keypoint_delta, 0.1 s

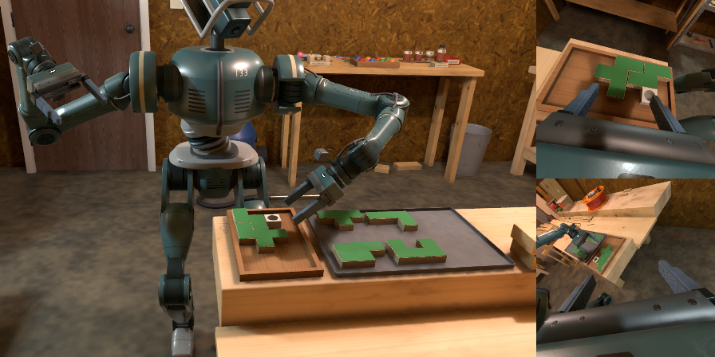R -421 304 1079, 73 51 -45, -61 21 -76, 110. L 89 518 1038, -75 64 -13, -17 0 99, 90. Base. Camera 602, 2 39 92, 100 -5 0

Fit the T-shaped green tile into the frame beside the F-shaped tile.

R500500500 L547498526501502504499503503
